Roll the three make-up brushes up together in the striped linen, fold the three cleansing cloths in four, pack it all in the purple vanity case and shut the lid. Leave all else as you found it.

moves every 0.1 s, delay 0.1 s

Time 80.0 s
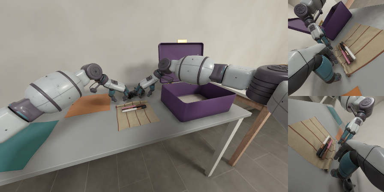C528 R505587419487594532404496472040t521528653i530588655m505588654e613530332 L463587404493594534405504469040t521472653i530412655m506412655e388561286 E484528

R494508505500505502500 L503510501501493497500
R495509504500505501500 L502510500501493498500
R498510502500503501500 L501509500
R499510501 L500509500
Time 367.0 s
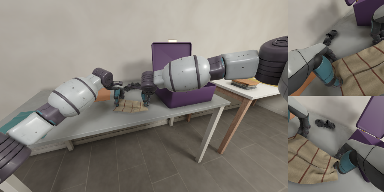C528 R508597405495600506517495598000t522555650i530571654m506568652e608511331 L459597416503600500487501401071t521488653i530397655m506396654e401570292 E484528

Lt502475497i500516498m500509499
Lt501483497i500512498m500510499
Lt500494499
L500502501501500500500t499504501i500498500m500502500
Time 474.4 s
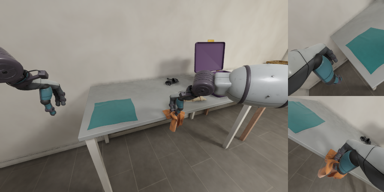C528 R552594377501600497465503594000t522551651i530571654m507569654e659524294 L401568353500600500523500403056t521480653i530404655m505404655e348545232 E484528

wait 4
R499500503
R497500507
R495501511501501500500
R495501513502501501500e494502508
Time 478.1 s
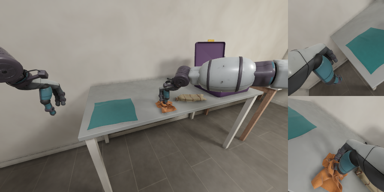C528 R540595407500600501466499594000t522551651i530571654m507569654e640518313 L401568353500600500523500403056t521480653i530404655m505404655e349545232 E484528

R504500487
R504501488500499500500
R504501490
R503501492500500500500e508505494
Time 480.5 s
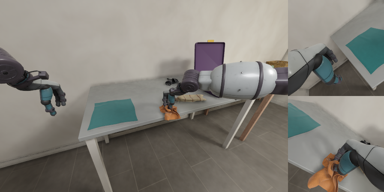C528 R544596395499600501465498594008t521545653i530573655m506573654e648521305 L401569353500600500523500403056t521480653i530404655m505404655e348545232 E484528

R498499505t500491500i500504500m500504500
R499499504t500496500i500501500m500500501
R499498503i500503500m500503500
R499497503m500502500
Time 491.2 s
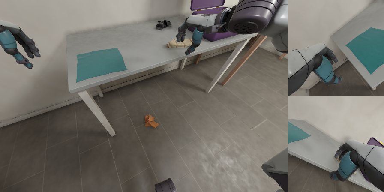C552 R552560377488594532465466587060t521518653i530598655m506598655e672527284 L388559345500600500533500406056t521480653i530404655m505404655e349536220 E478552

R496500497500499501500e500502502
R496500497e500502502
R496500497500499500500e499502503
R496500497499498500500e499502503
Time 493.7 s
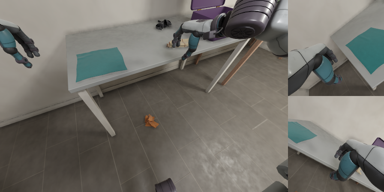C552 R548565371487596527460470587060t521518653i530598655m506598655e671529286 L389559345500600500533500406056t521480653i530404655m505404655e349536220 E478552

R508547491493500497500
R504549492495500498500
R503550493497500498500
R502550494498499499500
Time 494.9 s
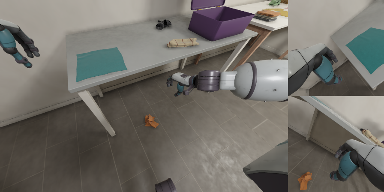C552 R552629364493599515458484589060t521518653i530598655m506598655e668539291 L389559345500600500533500406056t521480653i530404655m505404655e349536220 E478552

R497551499499500499500e489522515
R497550500e489523514
R497551498499501499500
R496550499
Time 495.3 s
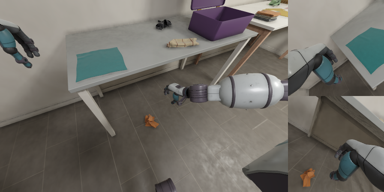C552 R551650364494599513458485589060t521518653i530598655m506598655e664548297 L389559345500600500533500406056t521480653i530404655m505404655e349536220 E478552

R496550499499500500500
R496550499498500499500
R495550500498500499500e484528511
R494550501e483528511
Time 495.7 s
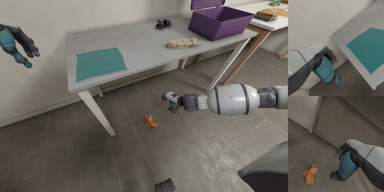C552 R549671363495599511458488590060t521518653i530598655m506598655e658560301 L389559345500600500533500406056t521480653i530404655m505404655e349536220 E478552

R494549502499500499500
R494550501498500499500
R493549502
R492549502499500499500
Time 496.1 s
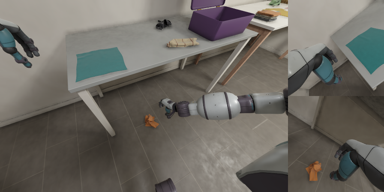C552 R546693363496600508458491590060t521518653i530598655m506598655e651573305 L389558345500600500533500406056t521480653i530404655m505404655e349536220 E478552

R493544502499500499500e479528505
R494538502499500499500e481523505
R495530502e485518503
R496523500499500500500
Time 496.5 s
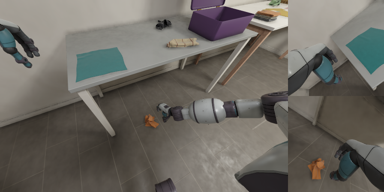C552 R543711364497600506457493590060t521518653i530598655m506598655e642585307 L389559345500600500533500406056t521480653i530404655m505404655e349536220 E478552

R498511501
hold
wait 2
R500501500 L500501500
R500505500e503513490 L500505500e501515504
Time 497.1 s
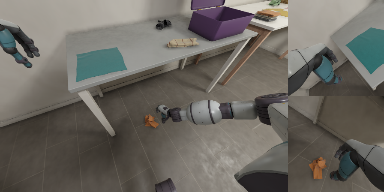C552 R543715364497600506457493590060t521518653i530598655m506598655e639589307 L389559345500600500533500406056t521480653i530404655m505404655e349536220 E478552

R500512499e506528480 L500512501e502533508
R501520497e507538476 L500522501e502546511
R501525499500500499500e505543476 L499527501499500500500e502550511
R501529500e502546476 L499531501e503552511
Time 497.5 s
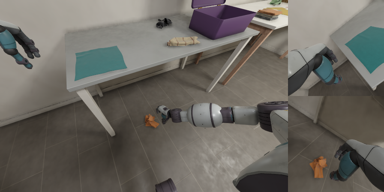C552 R543716363497600505457494590060t521518653i530598655m506598655e641594300 L389559344500600500533500406056t521480653i530404655m505404655e350543221 E478552

R501526500e501540481 L500526501e502545510
R500522500e502534485 L500522500e501538509
R500520501e502532488 L500519500e501534509
R500521500e502532488 L500521500e501535509
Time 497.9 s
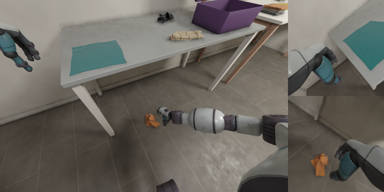C552 R545716359498600505457494590060t521518653i530598655m506598655e644600289 L390560341500600500533500406056t521480653i530404655m505404655e352552222 E478552

R500520500e502531489 L500520500e501535510
R500520500e501532488 L500520500e501535510
R500520501e500533487 L500519500e501535510
R500520501e499534485 L500519500e502536511
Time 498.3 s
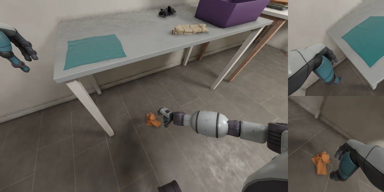C552 R546714356498600505457494590060t521518653i530598655m506598655e646603281 L392558338500600500533500406056t521480653i530404655m505404655e353556222 E478552

R500518501e499535483 L501518500e503537512
R499514501e500533482 L501514499e503535514
R499507501501501501500e499527482 L500506499500500501500e504528513
R500501501e498516486 L500500499e504515509
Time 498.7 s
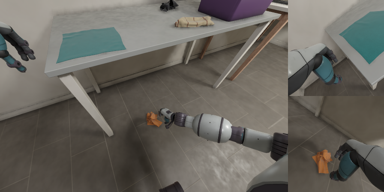C552 R547711353498600505457494590060t521518653i530598655m506598655e647606271 L393555334500600500533500406056t521480653i530404655m505404655e356561224 E478552

R501499500501500500500e498506492
L500500500500500500500
hold
hold
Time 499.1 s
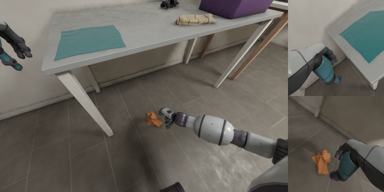C552 R547709353497600506458493590060t521518653i530598655m506598655e647608266 L393553334499600500533500406056t521480653i530404655m505404655e357563226 E478552

R499503501499504500500t500498500i500502500m500502500
R498505502499508500500t500494500i500506500m500506500
R496507503499512500500t500491500i500509500m500509500
R496509503499514499500t500489500i500510500m500511500
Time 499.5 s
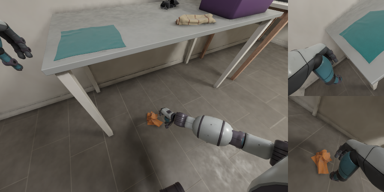C552 R547710353497600505463494593064t521516654i530601655m506601655e645611265 L393553334500600500533500406056t521480653i530404655m505404655e357563225 E478552

R496511503499516499500t501489500i500510500m500510500
R496513504500516500500i500507500m500507500
R496514504500516500500
R496515503499516499500
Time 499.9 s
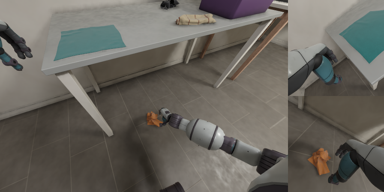C552 R545714355498600504484495599089t521503654i530613655m506613655e636621258 L393553334500600500533500406056t521480653i530404655m505404655e357563225 E478552

R496516503499516499500e470523490
R496517503499516499500e469521492
R496517504499517499500e468520492
R496518504500517499500
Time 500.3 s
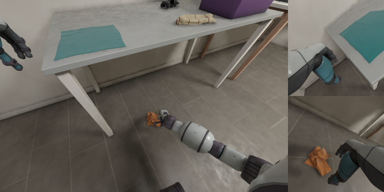C552 R544721356499600503507497600092t522502654i530614655m506614655e624631253 L393553334500600500533500406056t521480653i530404655m505404655e357563225 E478552

R496519503500516499500
R496519503499516500500
R496521503499516500500
R496523504499516500500
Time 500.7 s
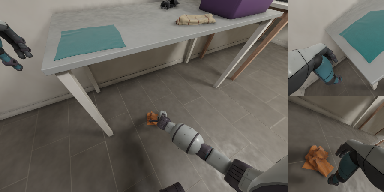C552 R542729357500600501531499595092t522502654i530614655m506614655e610638250 L393553334500600500533500406056t521480653i530404655m505404655e357563225 E478552

R496522502500514499500e469510503
R497520502500512499500
R498516502500510500500
R499513501500507500500
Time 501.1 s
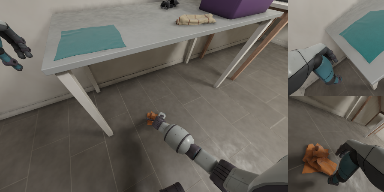C552 R541738359500600500550500587092t522502654i530614655m506614655e597643251 L393553334500600500533500406056t521480653i530404655m505404655e357563225 E478552

R500507501500504500500
hold
hold
hold
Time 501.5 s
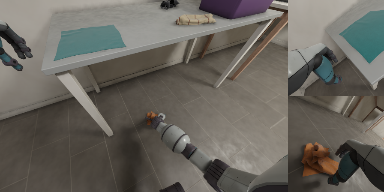C552 R541741359500600500556500583092t522502654i530614655m506614655e592644251 L393553334500600500533500406056t521480653i530404655m505404655e357563225 E478552

R500501500
R500503500
R500504500
R500505500
R500505500
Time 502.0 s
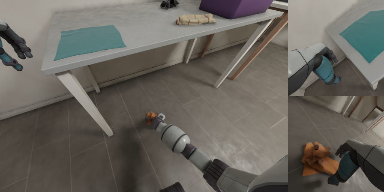C552 R541742359500600500556500583092t522502654i530614655m506614655e592644251 L393553334500600500533500406056t521480653i530404655m505404655e357563225 E478552

R499505500
R500505500
R500504500
R501504500
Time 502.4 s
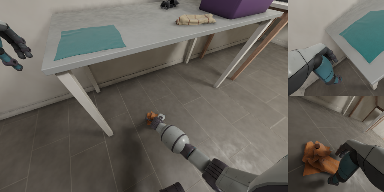C552 R541744359500600500556500583092t522502654i530614655m506614655e590644252 L393553334500600500533500406056t521480653i530404655m505404655e357563225 E478552

R500504500
R500505500
R500505500
R500505500
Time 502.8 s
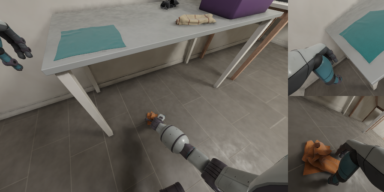C552 R541746359500600500556500583092t522502654i530614655m506614655e590644252 L393553334500600500533500406056t521480653i530404655m505404655e357563225 E478552

R500505500
R499505500
R500504500
R500500500
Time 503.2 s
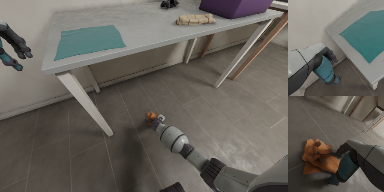C552 R541748359500600500556500583092t522502654i530614655m505614655e589645253 L393553334500600500533500406056t521480653i530404655m505404655e357563225 E478552

hold
hold
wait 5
R500501500499500500500
R500502500
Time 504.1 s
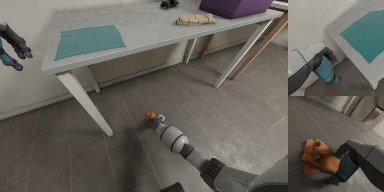C552 R541748359500600500556500583092t522502654i530614655m506614655e589644252 L393553334500600500533500406056t521480653i530404655m505404655e357563225 E478552

Ri500499500m501500500
Rt500503500i500497500m500497500
Rt500504500m500498500
Rt500513501i500492501m500495500
R499502499t500520500i500487501m500492500
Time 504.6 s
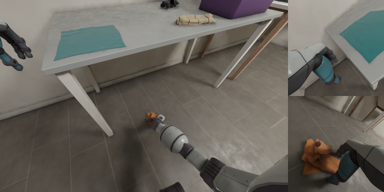C552 R541748359500600500556500583087t522505654i530611655m506613654e588645253 L393553334500600500533500406056t521480653i530404655m505404655e357563225 E478552

Rt500520499i500487500m500490500
Rt501523497i500485498m500490499
R500502499t501518497i500484498m500489499
Rt501509498m500489499
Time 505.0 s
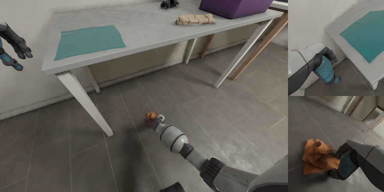C552 R541748359500600500556500583050t522529652i530597654m506602654e588645253 L393553334500600500533500406056t521480653i530404655m505404655e357563225 E478552

Rt499500500i500495500m500495500
Rt499488502i500506501m500502501
Rt499481502i500512501m500508501
Rt500482501i500513501m500508501
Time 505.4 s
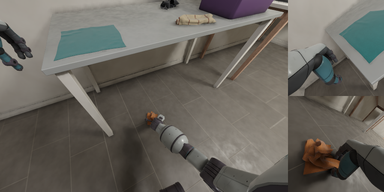C552 R540748359500600499556500583045t522528652i530590654m506596654e588645253 L393553334500600500533500406056t521480653i530404655m505404655e357563226 E478552

Rt500486500i500513500
Rt500494500i500511500
Rt500499500i500509500m500502500
Rt500504500i500503500m500500501
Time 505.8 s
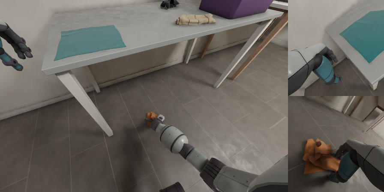C552 R540748359500600500556500583071t521512653i530605654m506601654e588645253 L393553334500600500533500406056t521480653i530404655m505404655e357563226 E478552

Rt500503500m500501500
Rt500508500i500495500m500498500
R501502500t501514499i500490500m500496499
Rt501521497i500485499m500493499
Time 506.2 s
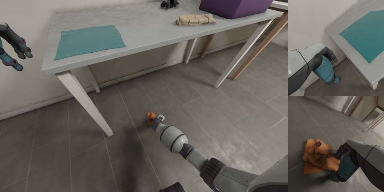C552 R540748359500600499556500583066t522517653i530605654m506601654e588645253 L393553334500600500533500406056t521480653i530404655m505404655e357563226 E478552

Rt501523497i500483499m500491499
Ri500485498m500491499
Rt500506500i500491499m500493500
Rt500499501i500496500m500495500
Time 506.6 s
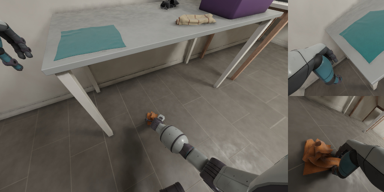C552 R541748359500600500556500583028t523540650i530588653m506590653e588645253 L393553334500600500533500406056t521480653i530404655m505404655e357563225 E478552

Rt499496501i500499501m500498501
Rt499491502i500502501m500502501
Rt499487502i500504501m500504501
Rt499488502m500504501
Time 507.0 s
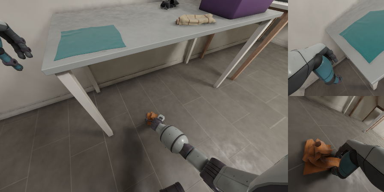C552 R541748359500600500556500583033t522534652i530588654m506588654e588645253 L393553334500600500533500406056t521480653i530404655m505404655e357563226 E478552

Rt500490501i500505501
Rt500491501i500505501
Rt500492500i500505500m500501500
Rt500494500i500506501m500502500
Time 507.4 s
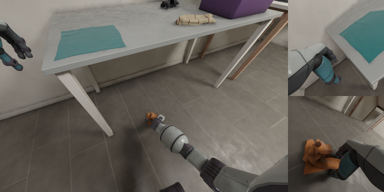C552 R541748359500600499556501583045t521525653i530589654m506591655e588645253 L393553334500600500533500406056t521480653i530404655m505404655e357563226 E478552

R500501500
Rt500499500i500503501m499500500
Rt500502500i500501500
R501502501500500500500t501513499i500493499m500496499
Rt501522496i500487497m501494498
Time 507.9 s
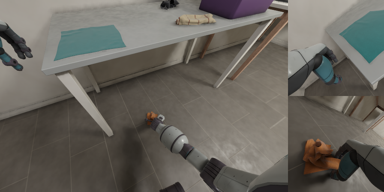C552 R540748359500600499556500583050t521521653i530591655m505592654e588645253 L393553334500600500533500406056t521480653i530404655m505404655e357563226 E478552

Rt502526494i500483496m501492498
R500501500t501516496i500489498m500493499
Rt500501501i500498501m500497501
R500500500t499489504i500505503
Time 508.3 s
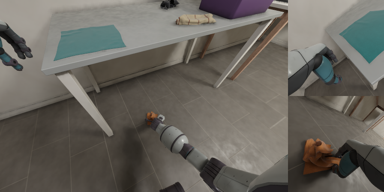C552 R541749359500600499556500583013t523546648i530575651m506584652e588645253 L393553334500600500533500406056t521480653i530404655m505404655e357563225 E478552

R500501500
R500502500t499493502i500503501m500499501
hold
Ri500503501
R500502499t499495501i500505501m500502500
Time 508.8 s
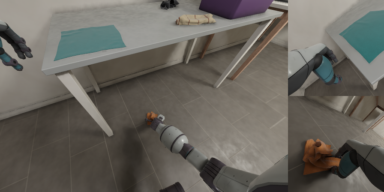C552 R541748360500600500556500583022t522537652i530578653m506582654e588645253 L393553334500600500533500406056t521480653i530404655m505404655e357563226 E478552

Rt499493501i500508501m500504500
Rt499492501m500504500
Rt500492501i500508501
Rt500496501i500504501m500500501
Rt500500501i500501500
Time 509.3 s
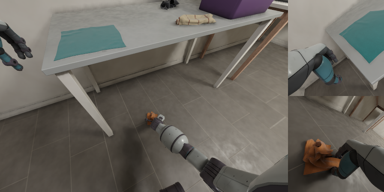C552 R540748359500600500556500583032t521532653i530584654m506586654e588645253 L393553334500600500533500406056t521480653i530404655m505404655e357563226 E478552

R500502499t500506500i500497500m500498500
Rt501512498i500493499m500497499
Rt501514496i500492498m500496498
R502502500t502520494i500489497m500494498
Rt501511497i500493498
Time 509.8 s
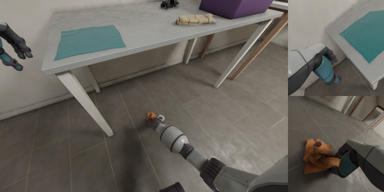C552 R540748359500600499556501583020t522540652i530578653m506583654e588645253 L393553334500600500533500406056t521480653i530404655m505404655e357563225 E478552

R500500500t501512497i500492498m500495499
Rt501510497i500493498m500495499
R499501500501500500500t501510497i500492498m500495499
R500502500t501511496i500490497m500496499
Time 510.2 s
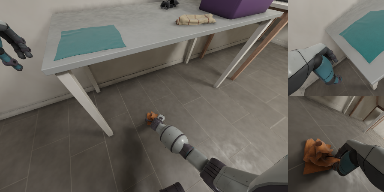C552 R541749359500600499556500583002t523552649i530573652m506577652e588645253 L393553334500600500533500406056t521480653i530404655m505404655e357563225 E478552

R500502500501500499500t501511496m500496500
R500502500t501512496i499489497
Rm500497500
Rt501513495i500488496m500497499
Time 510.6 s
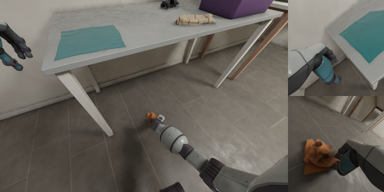C552 R541749359501600501556499583000t523552649i530572652m506572652e588645252 L393553334500600500533500406056t521480653i530404655m505404655e357563226 E478552

Rt501514495i500487496m500497499
hold
Rt501515495
Rt501516494m500497499
Ri500486495
hold
R500500500
R499495500
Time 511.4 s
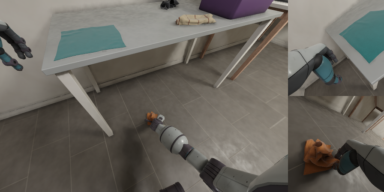C552 R541748359501600501556499583000t523552650i530572653m506570652e588645252 L393553334500600500533500406056t521480653i530404655m505404655e357563226 E478552

R499489501t501516494m501497500
R498478501500499500500
R497469501i499485495
R498464500500497500500t501517493e517496496
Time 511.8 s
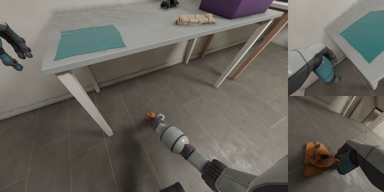C552 R540742359501600501555499583000t523553651i531572654m506569652e590645251 L393553334500600500533500406056t521480653i530404655m505404655e357563225 E478552

R498464501499494500500i499484494m500497498e521495499
R498464501499493500500t501518493m500496498e521494500
R498464500499493500500e520494500
R499463500499493500500e520493501
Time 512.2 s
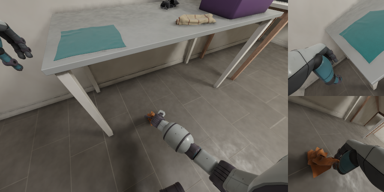C552 R539726359501600501549499587000t523552651i531572654m506568652e597643250 L393553334500600500533500406056t521480653i530404655m505404655e357563225 E478552

R499464500499493500500e520493502
R499465500500491500500e523491503
R501465500501488500500
R502464499501487500500
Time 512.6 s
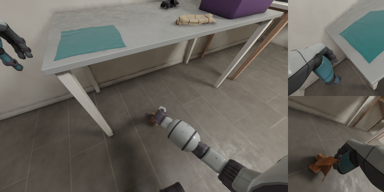C552 R538711359501600501537499593000t523553651i531572654m506568652e606640251 L393553334500600500533500406056t521480653i530404655m505404655e357563225 E478552

R502464499501487501500
R503464499501487501500e531484507
R504465498501487500500e532481509
R505465497501488500500e532480509
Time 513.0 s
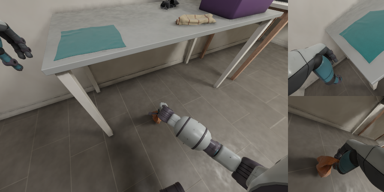C552 R540696359500600503519497598000t523553651i531572654m506568652e619634252 L393553334500600500533500406056t521480653i530404655m505404655e357563225 E478552

R506464498501488500500
R507464498501487500500
R508464497501487501500
R509465496501487501500
